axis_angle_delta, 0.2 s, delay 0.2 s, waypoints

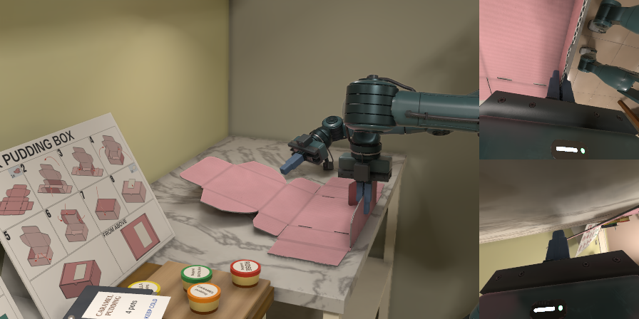R 651 -227 26, 46 77 -44, -86 52 0, 0. L 384 45 49, -4 0 -100, -100 3 4, 2. Base. Camera 190 1359 549, 34 -90 -29, -93 -36 1

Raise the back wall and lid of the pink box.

right position: 1.9 6.2 -0.1; rotation: -0.55 -0.15 -0.82 0.6; gripper: 0.0
left position: -0.1 -0.1 -0.6; rotation: 0.33 0.33 -0.88 1.4; gripper: 0.0
base: 0.0 0.0 0.0
